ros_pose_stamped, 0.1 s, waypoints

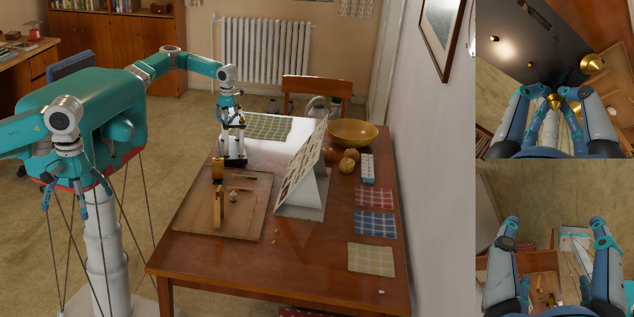R 360 -482 1209, -1 0 -100, -76 65 1, 126, tips 0 -73 123, 72 0 123, 0 72 123, -72 0 123. L 277 561 962, -1 0 -100, 93 38 -1, 18, tips 0 15 122, 15 0 121, 0 -16 122, -16 0 122. Base. Camera 1064 -1227 1847, -33 81 -48, 92 39 2
right_pose: {position: {x: 0.3600, y: -0.4822, z: 1.2090}, orientation: {x: 0.420, y: -0.907, z: -0.002, w: 0.003}}
right_gripper: {position: 0.1261}
right_thumb: {thumb_x: 0.0000, thumb_y: -0.0726, thumb_z: 0.1232}
right_index: {index_x: 0.0724, index_y: 0.0000, index_z: 0.1233}
right_middle: {middle_x: 0.0000, middle_y: 0.0724, middle_z: 0.1233}
right_ring: {ring_x: -0.0724, ring_y: 0.0000, ring_z: 0.1233}
left_pose: {position: {x: 0.2766, y: 0.5606, z: 0.9620}, orientation: {x: -0.558, y: -0.830, z: 0.003, w: 0.002}}
left_gripper: {position: 0.0176}
left_thumb: {thumb_x: 0.0000, thumb_y: 0.0151, thumb_z: 0.1216}
left_index: {index_x: 0.0152, index_y: 0.0000, index_z: 0.1212}
left_middle: {middle_x: 0.0000, middle_y: -0.0158, middle_z: 0.1216}
left_ring: {ring_x: -0.0158, ring_y: 0.0000, ring_z: 0.1217}
base: {forward: 0.0000, left: 0.0000, turn_left: 0.000}

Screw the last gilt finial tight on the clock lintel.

right_pose: {position: {x: 0.3601, y: -0.4827, z: 1.2092}, orientation: {x: 0.420, y: -0.907, z: -0.003, w: 0.003}}
left_pose: {position: {x: 0.2757, y: 0.5598, z: 0.9634}, orientation: {x: -0.804, y: -0.595, z: 0.003, w: 0.002}}
left_gripper: {position: 0.0026}
left_thumb: {thumb_x: 0.0000, thumb_y: -0.0073, thumb_z: 0.1063}
left_index: {index_x: -0.0142, index_y: 0.0000, index_z: 0.0992}
left_middle: {middle_x: 0.0000, middle_y: 0.0155, middle_z: 0.0977}
left_ring: {ring_x: 0.0157, ring_y: 0.0000, ring_z: 0.0977}
base: {forward: 0.0001, left: 0.0000, turn_left: 0.001}
